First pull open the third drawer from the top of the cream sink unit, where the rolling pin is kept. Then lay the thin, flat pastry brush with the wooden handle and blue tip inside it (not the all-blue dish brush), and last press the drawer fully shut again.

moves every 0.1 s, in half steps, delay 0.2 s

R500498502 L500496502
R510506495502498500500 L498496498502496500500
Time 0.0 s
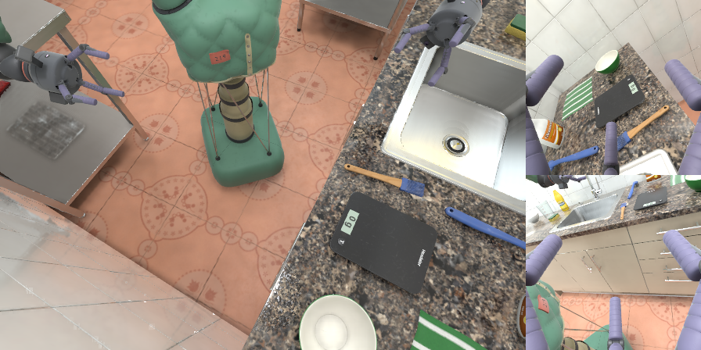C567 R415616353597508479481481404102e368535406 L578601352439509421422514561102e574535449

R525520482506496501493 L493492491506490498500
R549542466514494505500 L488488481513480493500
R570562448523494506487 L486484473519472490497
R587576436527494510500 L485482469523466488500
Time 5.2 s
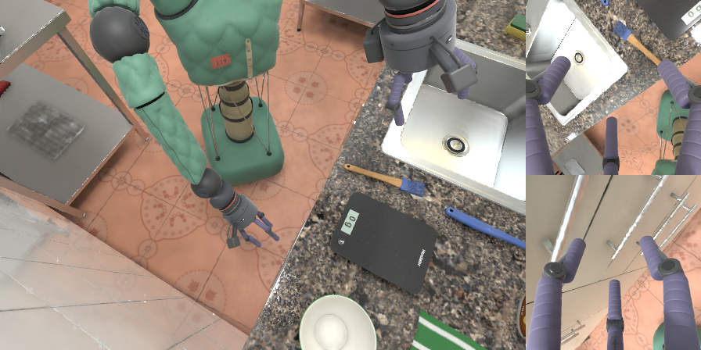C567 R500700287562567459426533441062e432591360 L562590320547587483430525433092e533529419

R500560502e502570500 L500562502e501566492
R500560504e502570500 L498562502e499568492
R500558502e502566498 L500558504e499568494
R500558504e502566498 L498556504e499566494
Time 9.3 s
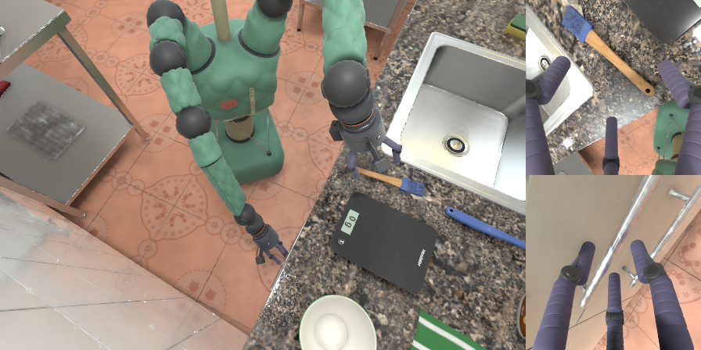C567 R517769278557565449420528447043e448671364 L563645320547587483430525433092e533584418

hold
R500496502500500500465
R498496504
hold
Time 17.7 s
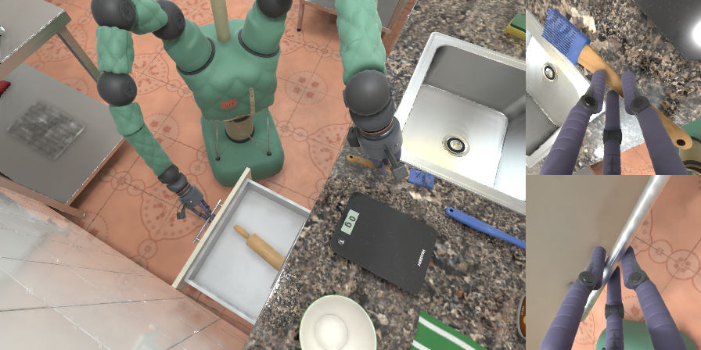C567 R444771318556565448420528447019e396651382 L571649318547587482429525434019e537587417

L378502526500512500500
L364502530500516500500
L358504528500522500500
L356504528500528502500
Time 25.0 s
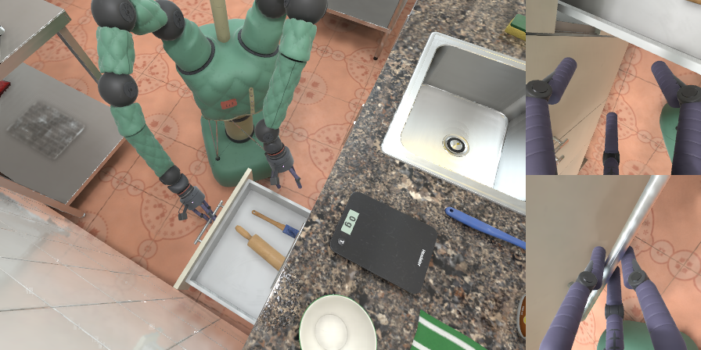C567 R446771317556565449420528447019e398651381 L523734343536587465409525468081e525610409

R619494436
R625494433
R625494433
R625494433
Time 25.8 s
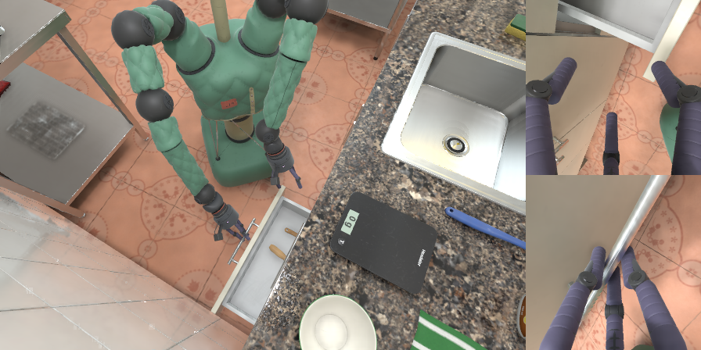C567 R481771298556565449420528447019e423659372 L523734343536587465409525468081e525610409

R617494436
R607494441
R588494452
R571494462
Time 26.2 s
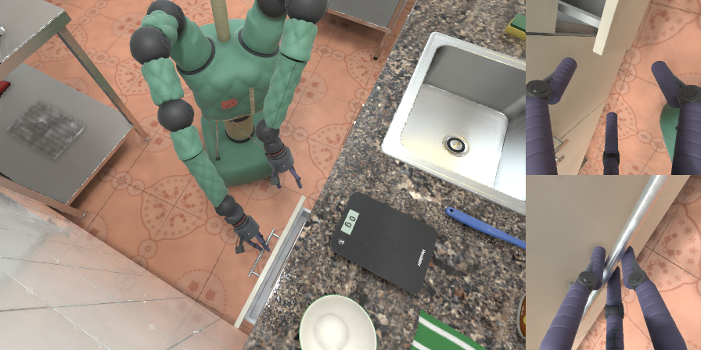C567 R501771287557565449420528447019e436665368 L523734343536587465409525468081e525610409

R552494472
R540494479
R533494481
R529494486
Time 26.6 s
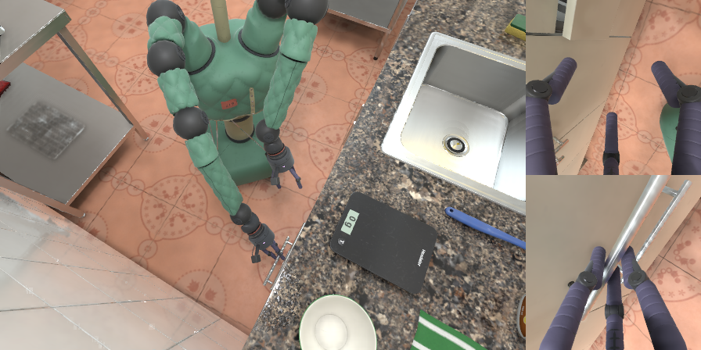C567 R513771280557565449420528447019e445670364 L523735343536587465408525468081e525610409

R519494490
hold
hold
hold
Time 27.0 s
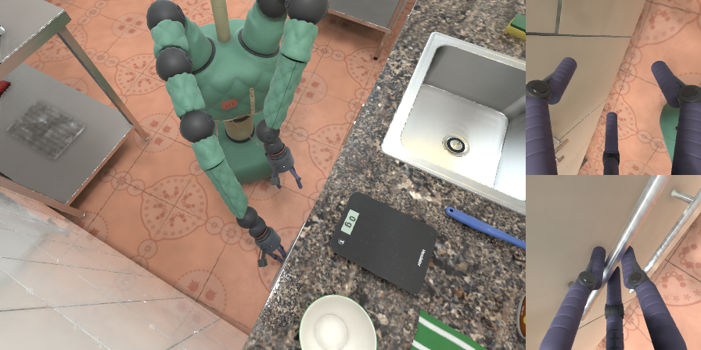C567 R518771277557565449420528447019e449672364 L523735343536587465408525468081e525610409

hold
R498494502498500500524
hold
hold
hold
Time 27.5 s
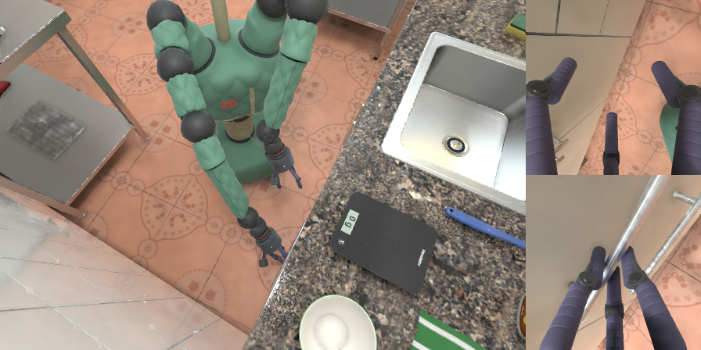C567 R519771277557565449420528447019e449673364 L523735343536587465408525468081e525610410

hold
hold
R499494506
R487482515
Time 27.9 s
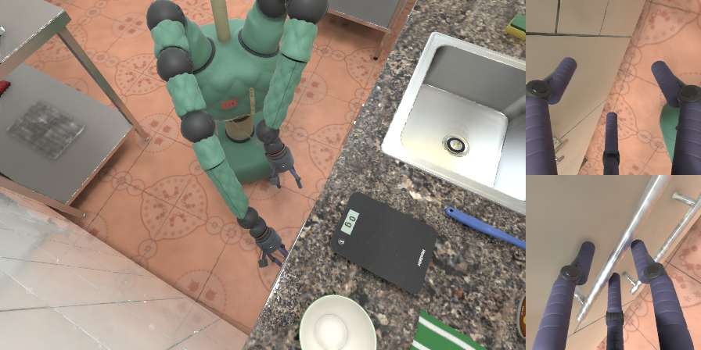C567 R518770277557564449420528447043e449673364 L523735343536587465408525468081e525610409

R472466526500500500508
R452454544e458432508
R436446556500500500538e447418511
R419454565e435420518
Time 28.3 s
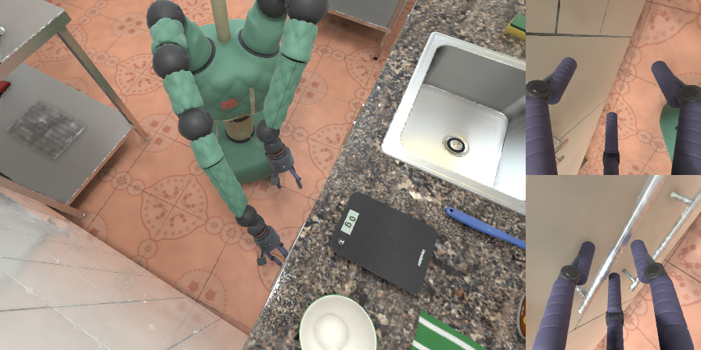C567 R515767279557564449420528447043e446667365 L523735343536587465408525468081e525610409

R405466568500500500540e427430518
R405480564500500500532e429448520
R418488553
R443494539
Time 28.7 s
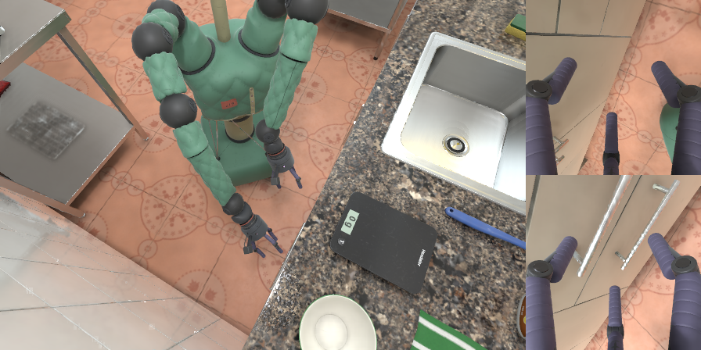C567 R504761288556564448420528447087e439658367 L523734343536587465409525468081e525610409

hold
hold
hold
hold
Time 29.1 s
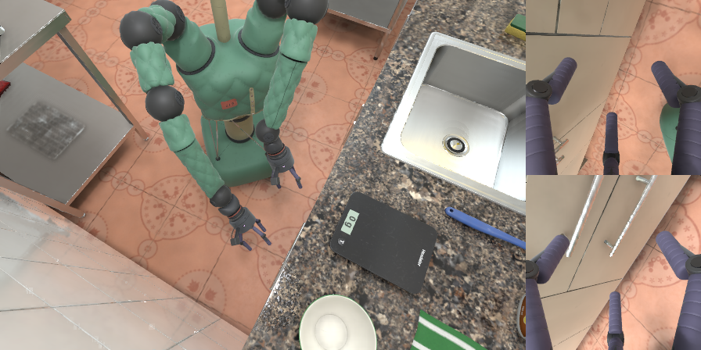C567 R495761293557564448420528447091e431652369 L523735343536587465409525468081e525610409

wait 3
R502496500
hold
hold
R500496500
R500496500
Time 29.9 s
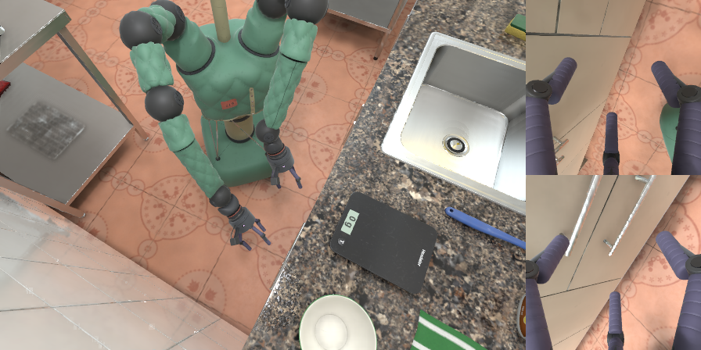C567 R495761293557564448420528447091e430652369 L523735343536587465408525468081e525610409

hold
hold
hold
hold
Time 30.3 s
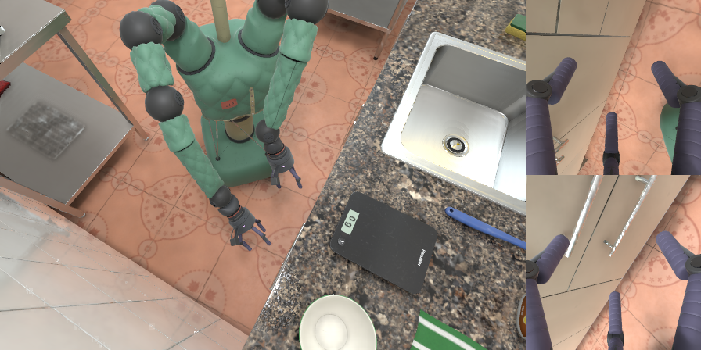C567 R495761293557564448420528447091e430652369 L523735343536587465409525468081e525610409

hold
hold
hold
hold
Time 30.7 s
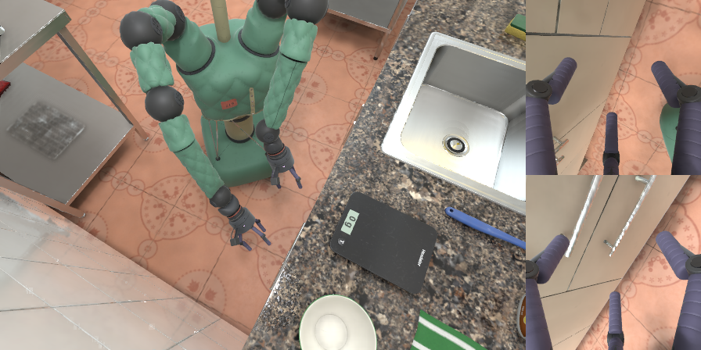C567 R495761293557564448420528447091e430652369 L523735343536587465409525468081e525610409

done
